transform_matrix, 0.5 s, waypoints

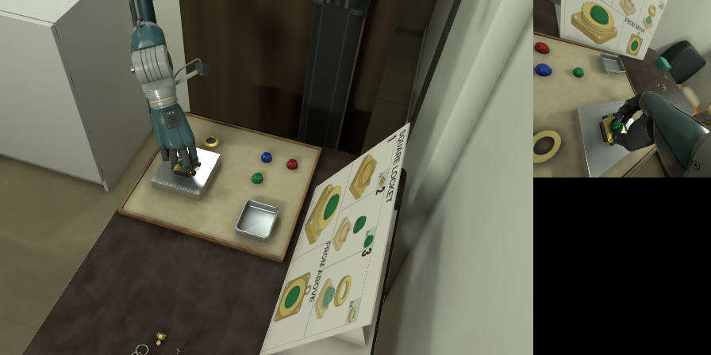R 547 -127 60, 0 -1 -100, 61 79 0, 20, tips 15 29 125, 24 64 126, 6 64 125, -10 40 66, -21 39 60. Base. Camera 1157 337 901, -59 -25 -77, -44 90 4
matrix: -0.792 0.611 0.002 0.547 0.611 0.792 -0.007 -0.127 -0.006 -0.004 -1.000 0.060; gripper: 0.020; thumb: 0.015 0.029 0.125; index: 0.024 0.064 0.126; middle: 0.006 0.064 0.125; ring: -0.010 0.040 0.066; little: -0.021 0.039 0.060
base: 0.000 0.000 0.000

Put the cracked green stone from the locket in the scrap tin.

matrix: -0.792 0.611 0.002 0.547 0.611 0.792 -0.007 -0.128 -0.006 -0.005 -1.000 0.059; gripper: 0.003; thumb: 0.016 0.038 0.123; index: 0.023 0.058 0.125; middle: 0.006 0.059 0.124; ring: -0.010 0.040 0.063; little: -0.021 0.039 0.057
